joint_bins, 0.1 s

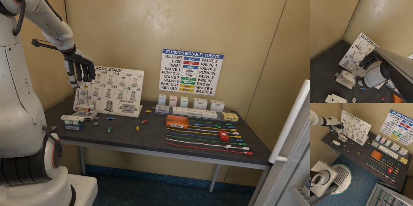R joints -19 -9 117 -31 41 21, 575 147 221, 6 0 -100, 100 0 6, 35, tips 23 44 178, 30 100 181, 5 100 182, -17 121 173, -39 125 155. Torso joints 463. Base. Camera -233 -301 500, 92 4 -39, 8 -99 9

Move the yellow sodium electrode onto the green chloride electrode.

124 119 142 122 124 139 37 128 128 128 128 128 128 128 128 128 128 128 128 128 128 128 128 128 128 128
